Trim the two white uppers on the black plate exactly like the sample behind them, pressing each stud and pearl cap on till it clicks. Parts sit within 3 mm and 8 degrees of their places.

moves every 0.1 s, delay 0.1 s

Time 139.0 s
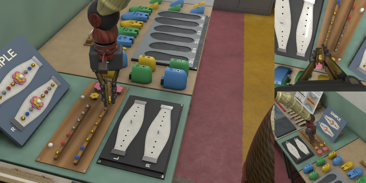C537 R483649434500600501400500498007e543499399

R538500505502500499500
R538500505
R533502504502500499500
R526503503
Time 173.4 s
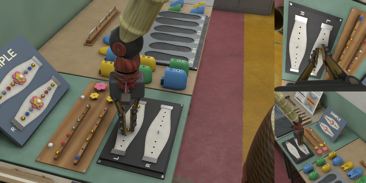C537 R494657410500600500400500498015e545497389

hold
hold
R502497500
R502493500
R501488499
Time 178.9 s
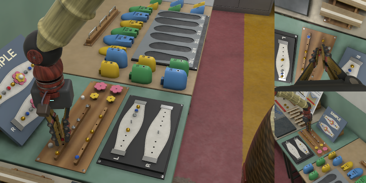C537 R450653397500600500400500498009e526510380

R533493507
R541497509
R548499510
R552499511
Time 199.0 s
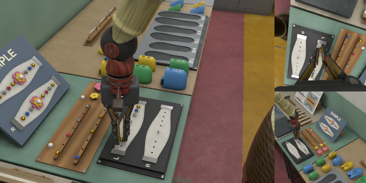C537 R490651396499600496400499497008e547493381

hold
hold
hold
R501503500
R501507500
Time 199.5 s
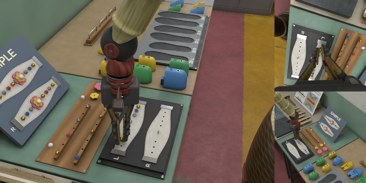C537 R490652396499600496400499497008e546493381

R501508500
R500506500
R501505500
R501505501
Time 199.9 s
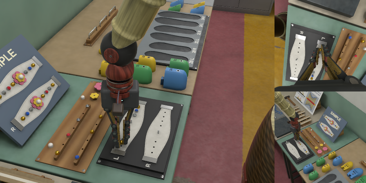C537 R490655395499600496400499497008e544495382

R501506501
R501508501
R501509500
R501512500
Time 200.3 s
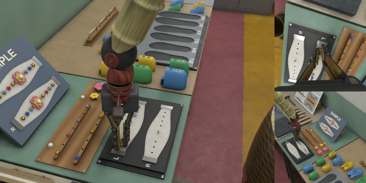C537 R490658396499600496400499497008e542497382

hold
hold
R501508500500500500500
R502504500
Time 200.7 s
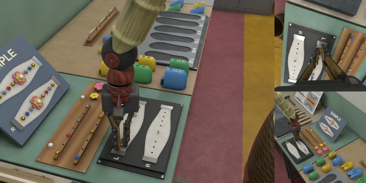C537 R490658396499600496400499497007e542498382

R502501500
R502499500
R501498500
R501497500
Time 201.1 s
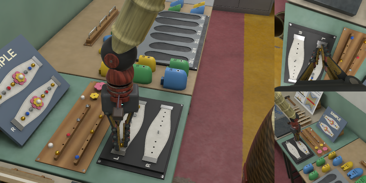C537 R490658396499600496400499497007e543497382

hold
hold
R501497500500500500513
hold
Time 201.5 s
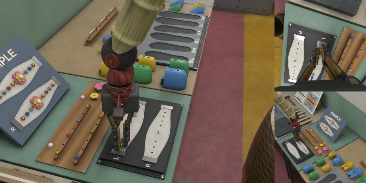C537 R490658395499600497400499497007e543497382

hold
hold
hold
hold
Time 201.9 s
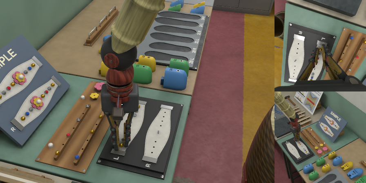C537 R490657395499600497400499497016e543497382

hold
hold
R502496501
R502493500
R501488500
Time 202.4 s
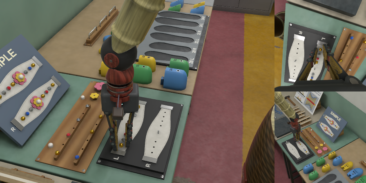C537 R490656396499600496400499497021e544496382

R500484501
R496483503
R492486506
R485491510
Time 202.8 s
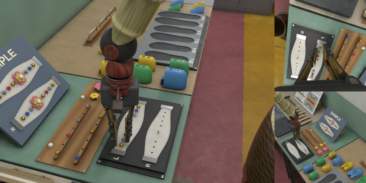C537 R489651396499600497400499497021e546493381

R478495514501500500500
R473499517
R469500519502500500500
R470502518502500500500
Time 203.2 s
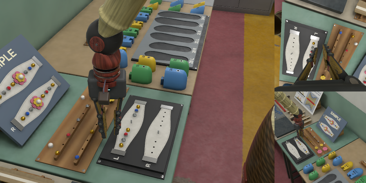C537 R481650401499600497400499497021e542496383

R475504515502500500500
R482504511
R489502507
R495501504
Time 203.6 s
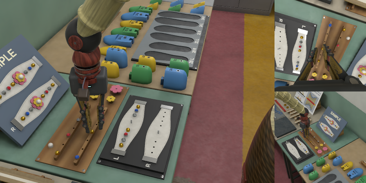C537 R470652408500600499400500497021e536502386

hold
hold
hold
hold
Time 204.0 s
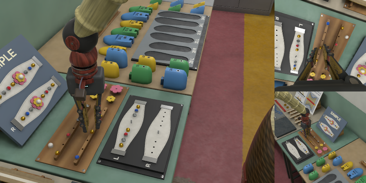C537 R468652409500600500400500497021e535503386

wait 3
R501502500
R500507500
R501509500
R501508501
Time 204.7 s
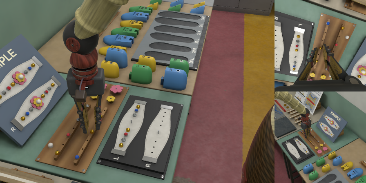C537 R468654409500600500400500497021e534504387

R501505501
R501502500
R501500500
R501499500500500500479
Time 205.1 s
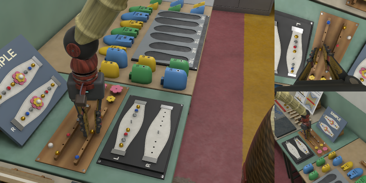C537 R468657409500600500400500497021e533506387

hold
hold
hold
hold
hold
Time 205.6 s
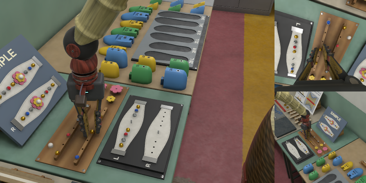C537 R468657409500600500400500497018e533506387

hold
hold
hold
hold
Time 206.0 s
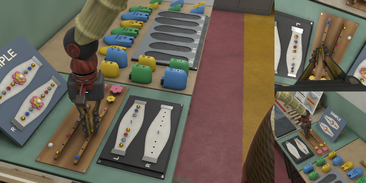C537 R468657409500600500400500497008e533506387

hold
hold
R501495500
R502490500
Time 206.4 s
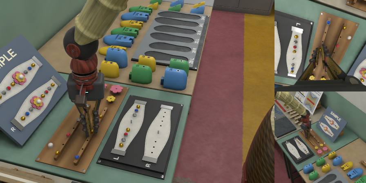C537 R468657409500600500400500497008e533506387

R503485501
R506482502
R512484505
R519488507501500499500
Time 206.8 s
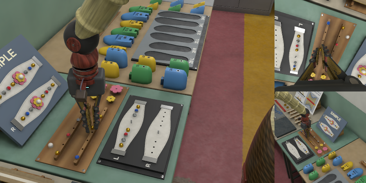C537 R469652409500600500400500497008e536503386

R527494511
R534497513
R541499516
R544498518501500500500
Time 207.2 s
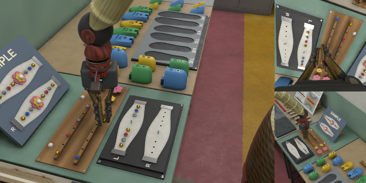C537 R479650413500600500400500497008e542498388

R546499518
R545498518502500499500
R545499518
R545499518
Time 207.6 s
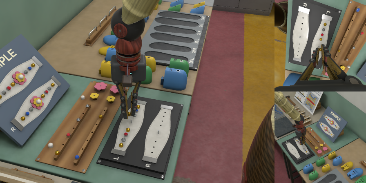C537 R498649420500600501400500497008e551492392

R544500517501500499500
R540501515
R534502513502500499500
R527503510
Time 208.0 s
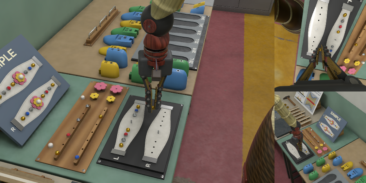C537 R516650427500600502400500497008e560489396

R518502507
R511501503
R505499501
R502498500
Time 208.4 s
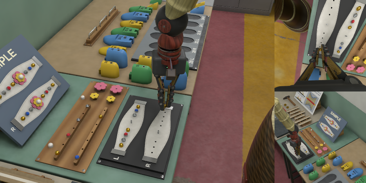C537 R524651430501600504400501497008e563489398

hold
R501499499
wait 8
R500503498
R500507497
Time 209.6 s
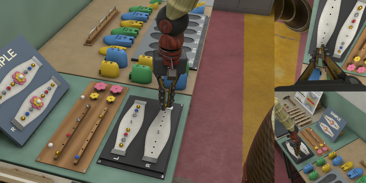C537 R524652431501600504400501497008e563489398

R501508498
R501506499
R501504499
R501504499
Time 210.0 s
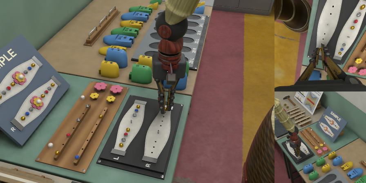C537 R524655430501600504400501497008e561491399

R501506499
R501509499
R501510499
R500512499
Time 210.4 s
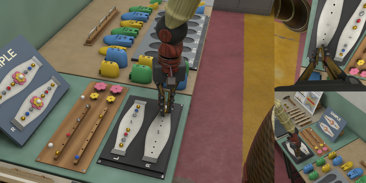C537 R524657430501600504400501497007e560493400

R500513499
hold
hold
R501509499
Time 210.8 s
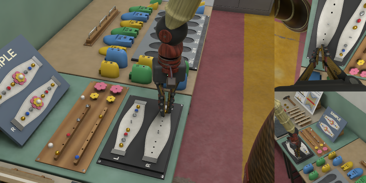C537 R524657430501600504400501497007e559493400

R501505499
R501502499
R501499499
R501498499
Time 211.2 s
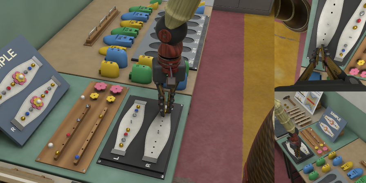C537 R524657430501600504400502497007e560493400

R501497499
hold
hold
R500497499500500500513
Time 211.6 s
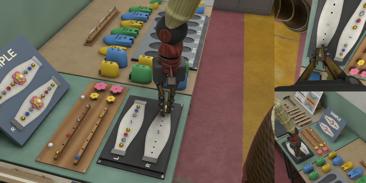C537 R524657430501600504400501497007e560493400

hold
hold
hold
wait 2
R501499499
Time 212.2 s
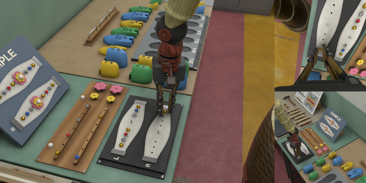C537 R524657430501600504400501497021e560492400

hold
R501497499
R501493499
R501488499
R500484499
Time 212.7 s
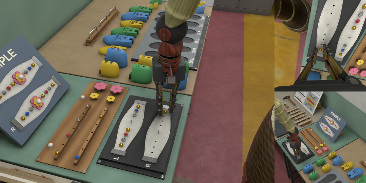C537 R524656430501600504400501497021e560492399

R495484500
R488486501
R479491502
R470495502499500500500
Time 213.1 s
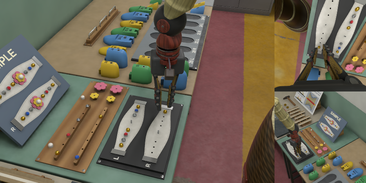C537 R522650430501600504400501497021e562489397

R461498503
R454499505
R450498505499500501500
R449498505
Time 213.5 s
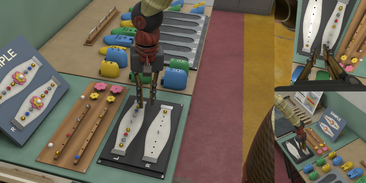C537 R503650432502600503400502497021e552494398

R448498505499500501500
R448498505499500501500
R449498505
R452500505
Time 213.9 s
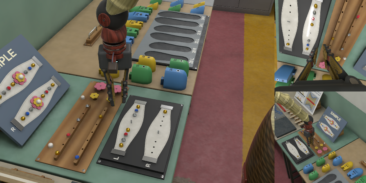C537 R481650435501600501400502497021e541502400

R458502503499500501500
R466504503
R476504503
R485503501500500502500
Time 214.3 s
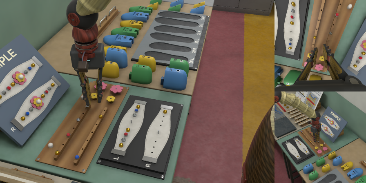C537 R466651437502600500400502497021e534509401

R492501500
hold
hold
hold
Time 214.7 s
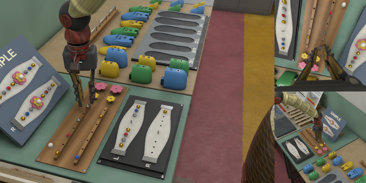C537 R461653437500600500400500497021e532512401

hold
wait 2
R501502500
R501506500
R502509500
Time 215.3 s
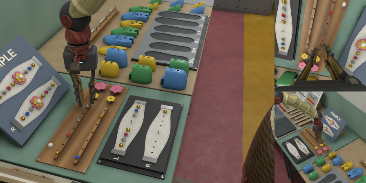C537 R461653437500600500400500497021e532512401

R501508500
R501505500
R501502500
hold
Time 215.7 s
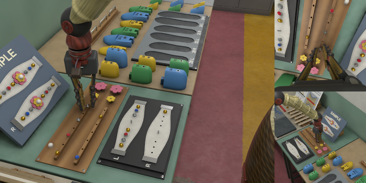C537 R461657437500600500400500497021e531515402

hold
R501498499500500500479
hold
hold
hold
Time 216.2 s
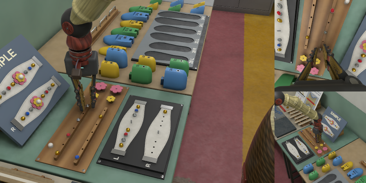C537 R461657437500600500400500497020e531515402

hold
hold
hold
hold
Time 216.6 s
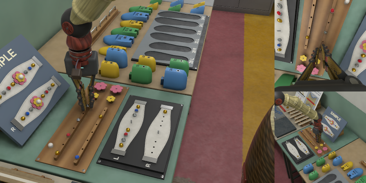C537 R461657437500600500400500497010e531515402

hold
hold
hold
hold
R501494499
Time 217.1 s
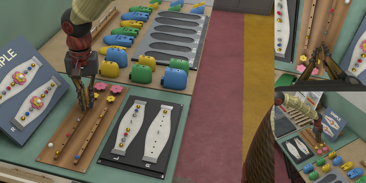C537 R461657437500600500400500497009e531515402

R501490499
R503485499
R506482499
R513483498
